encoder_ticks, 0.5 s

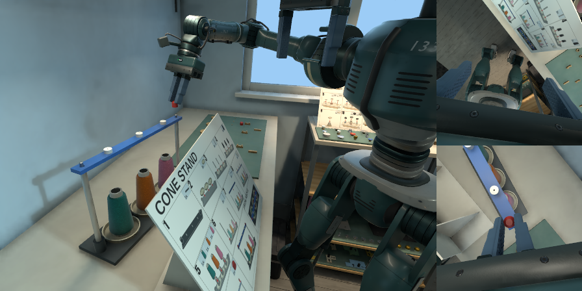R joints 118 71 -112 104 -84 68 7, 502 -341 1106, 38 16 -91, 42 -91 2, 16. L joints 127 13 -89 92 -53 98 -98, 352 -9 1257, 0 0 -100, 0 -100 0, 110. Torso joints 454. Base. Camera 689 363 1295, -38 -82 -42, -91 41 3
3394,2856,775,3235,1092,2827,2129,16,3493,2201,1039,3098,1441,3159,931,110,454,0,0,2048

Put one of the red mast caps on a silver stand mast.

3366,2871,767,3247,1079,2791,2129,0,3493,2201,1039,3099,1441,3159,931,110,454,0,0,2048
